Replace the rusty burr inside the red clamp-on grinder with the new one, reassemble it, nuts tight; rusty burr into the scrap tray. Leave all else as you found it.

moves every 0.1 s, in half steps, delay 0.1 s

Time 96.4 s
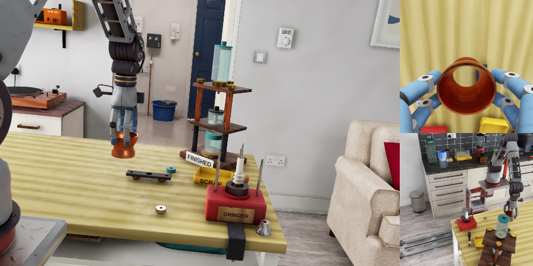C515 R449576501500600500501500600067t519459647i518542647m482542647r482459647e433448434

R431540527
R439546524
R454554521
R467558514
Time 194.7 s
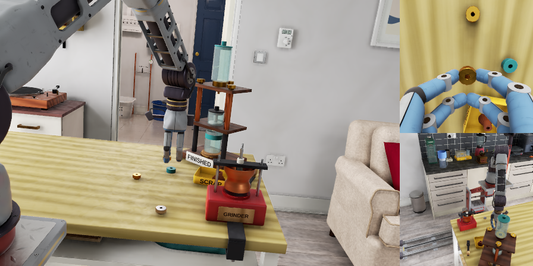C515 R491586507500600501496499600019t518485647i518519647m482506643r482494643e457462440

R557446464500494500500
R562452459500494500500
R564456458500494500500
R566460459499494498500
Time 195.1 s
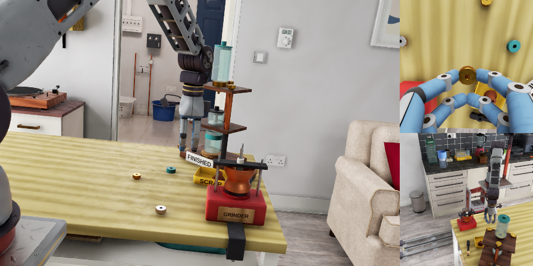C515 R501576500500600500493500600019t518485647i518519647m482506643r482494643e460458434

R566460459499494498500
R565460457498492501500
R565460457498492501500
R565462457500492500500
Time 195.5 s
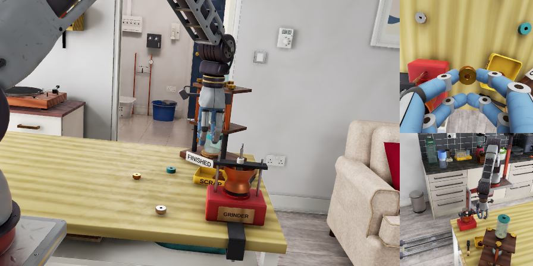C515 R514567491500600500488500599019t518485647i518519647m482506643r482494643e465455427

R564460460500494500500
R565460457499494498500
R566460459499494498500
R565460457500492500500
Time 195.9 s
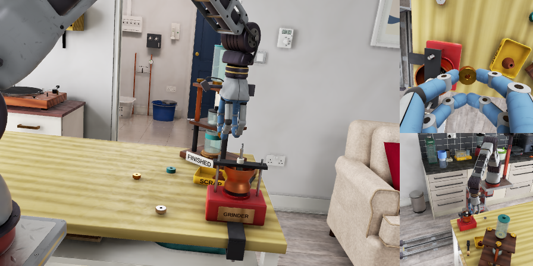C515 R530558482500600500482500598019t518485647i518519647m482506643r482494643e471453419

R566464459500492500500
R562474459498494501500
R559486462497494499500
R551504469499494498500
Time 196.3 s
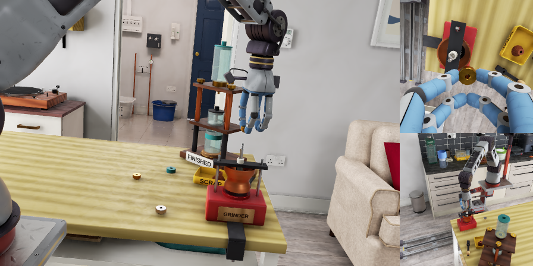C515 R543551473500600500477500597019t518485647i518519647m482506643r482494643e476454415

R540522475500494500500
R528542484500496500500
R519552489500496500500
R511550494500496500500
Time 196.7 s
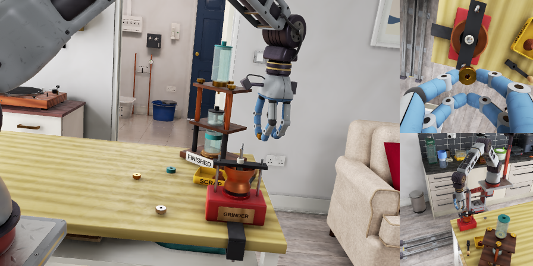C515 R550556469500600500474500597019t518485647i518519647m482506643r482494643e480457415

R505542496500496500500
R502526499
R500516500
hold
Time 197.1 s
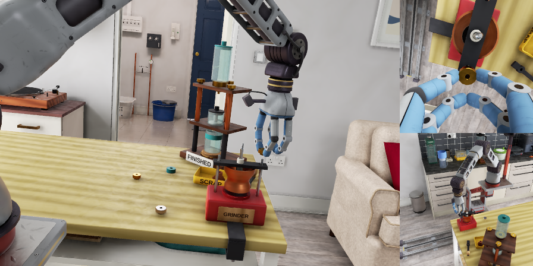C515 R552564468500600500471500596019t518485647i518519647m482506643r482494643e483460416

hold
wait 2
R500500500
R500502500
R501504497
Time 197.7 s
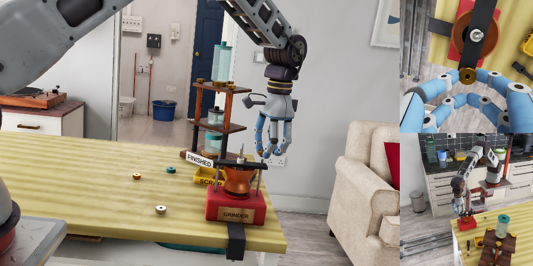C515 R552565468500600500471500596019t518485647i518519647m482506643r482494643e483460416

R501508497
R501510497
R500510500
R500510500
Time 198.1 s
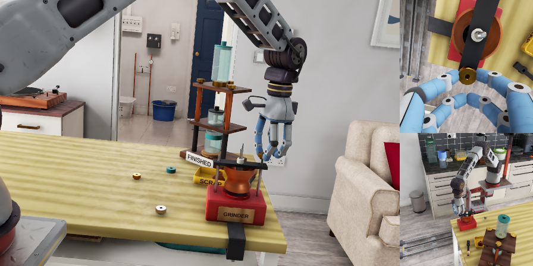C515 R552567467500600500471500596019t518485647i518519647m482506643r482494643e484461416

R500510500
R500512500
R500510500
R500510500
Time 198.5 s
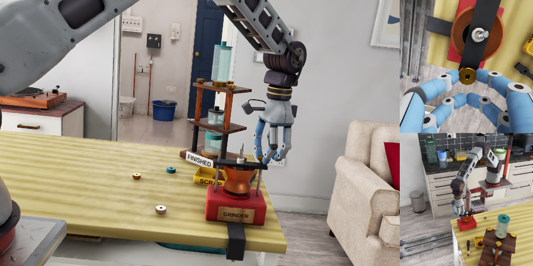C515 R552569467500600500471500596019t518485647i518519647m482506643r482494643e485462417

R500506500
hold
hold
R499502498500512500500
R501502497500524500500
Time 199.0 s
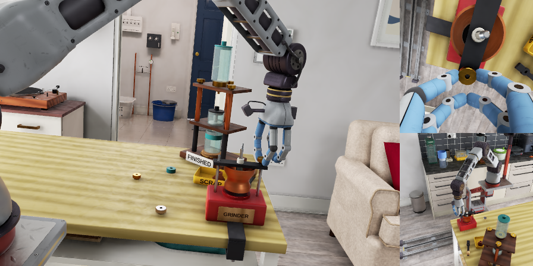C515 R552570467500600500474500597018t518485647i518519647m482506643r482494643e485462417

R501502496500530500500
R501504496500530500500
R501502496500530500500
R501502496500530500500t500510497i500484495m500495498r500506498
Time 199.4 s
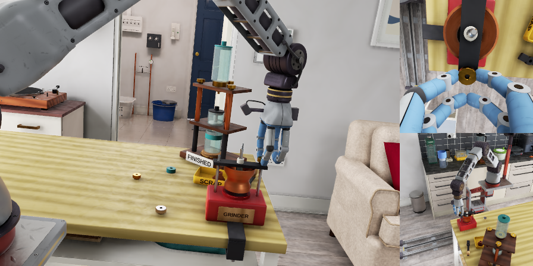C515 R552570466500600500495500600018t518484647i518519647m482506643r482494643e485462416

R501504496500532500500t500503499i500495498m500498499r500502499
R501502496500530500500t500499500i500501500m500501500r500499500
R501502497500518500500
R502502499i500501500m500501500r500499500
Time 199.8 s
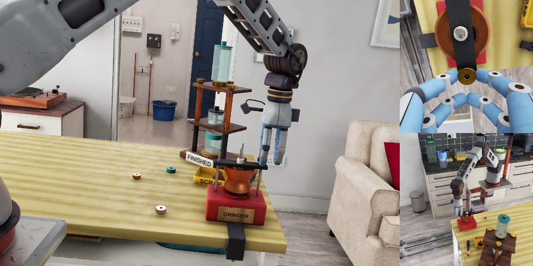C515 R552570465500600500513500599021t518483648i518520647m482507644r482493644e485461416

Rt500499500i500501500m500501500r500499500
R503500501t500497500i500503500m500503500r500497500
R504498501t500494499i500506500m500510501r500490501
R506496504t500492499i500507500m500514502r500486502
R502498518t500495499i500504499m500513502r500487502
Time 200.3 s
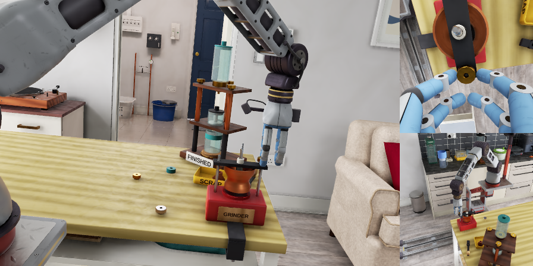C515 R553570466500600500514500599030t518478647i518524647m482513644r482487644e485462416

R493500534t500498500i500500499m500509502r500491502
R463500533t500501500
R431500521i500498500
R421500499t500509498
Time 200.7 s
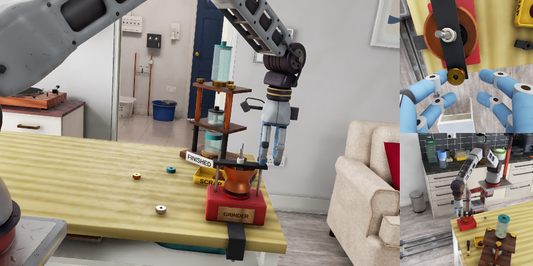C515 R548569471500600500514500599039t518471648i518526646m482523646r482477646e482461418

R436502474
R476500462t500501500r500507499
R522502454500502500500m500501500
R561500463r500501500
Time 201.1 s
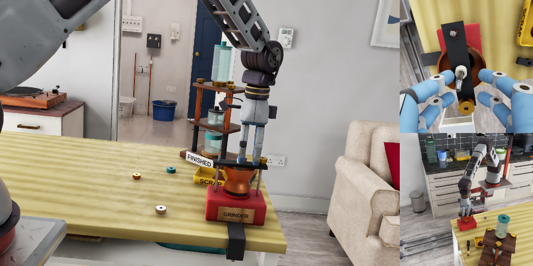C515 R539570465500600500514500599032t518476646i518525646m482524646r482476647e478455414

R582500479t500499500
R579502501m500491499r500499500
R562500524m500496500
R521502539i500493499m500499500
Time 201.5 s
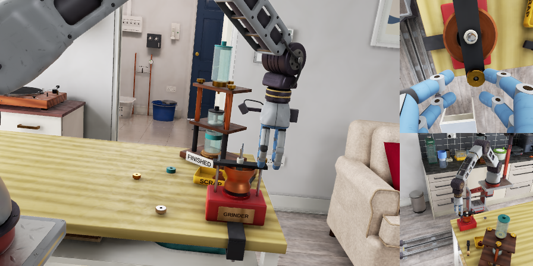C515 R552569463500600500514500599039t518476647i518530647m482526647r482476647e485460414

R476500547i500498500
R439500537
R420500520
R420500501t501509499
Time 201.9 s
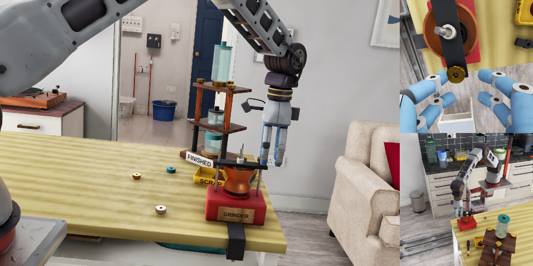C515 R551570470500600500514500599040t518468648i518524647m482524647r482475647e484463418

R437502474
R478502461t500501500r500508499
R521502452r500503500
R561500463r500501500
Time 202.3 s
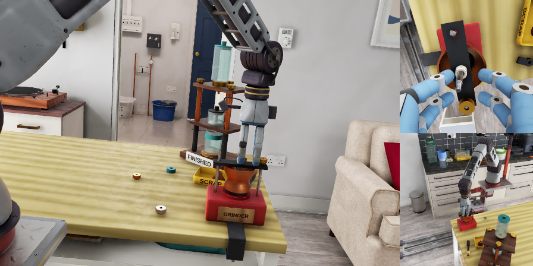C515 R540570465501600500514500599032t518476647i518525647m482525647r482475647e478455414

R580500480
R579502501m500491499
R562500524m500496499
R521502539i500493499m500499500
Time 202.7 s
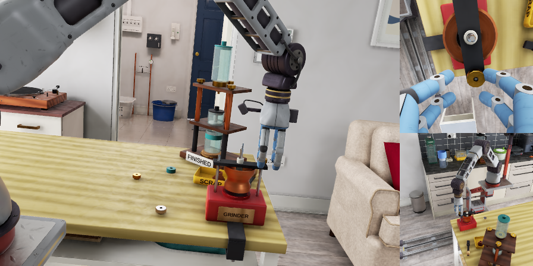C515 R554570463500600500514500599036t518476647i518528647m482525647r482476647e487463415

R477500549i500498499
R441498536
R420502520
R419502499t501509498
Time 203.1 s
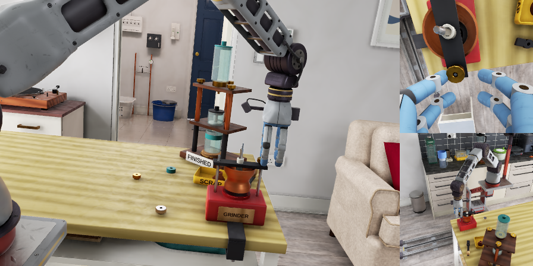C515 R549570470500600500514500599038t518470648i518524646m482524647r482476647e482461418

R437502474
R478500461t500501500r500507499
R520500455
R559500464r500501500
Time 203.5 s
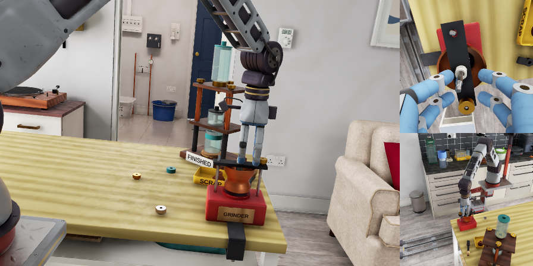C515 R540570465501600500514500599032t518476646i518524646m482525647r482475647e478455415

R581500477t500499500
R581502501m500491498
R562500524m500496499
R521504539i500493499m500499500
